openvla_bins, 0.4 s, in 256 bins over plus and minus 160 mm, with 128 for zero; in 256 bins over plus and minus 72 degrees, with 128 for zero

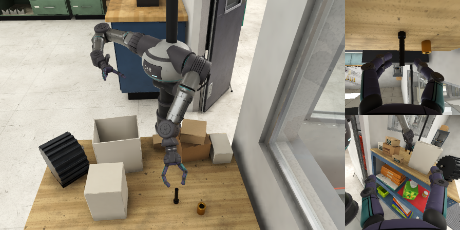R -259 -170 1124, 60 61 -52, -72 13 -68, 83, tips 0 -50 96, 8 49 97, -8 49 97. L 9 216 799, 13 98 -16, 99 -12 5, 35, tips 0 25 96, 8 -22 97, -8 -22 97. Camera 1607, 2 -76 -65

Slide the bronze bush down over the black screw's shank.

128 128 128 128 128 128 255 128 128 128 128 128 128 128 128 128 141 117 106 126 64 135 134 128 128 128 128 128 128 128 128 128
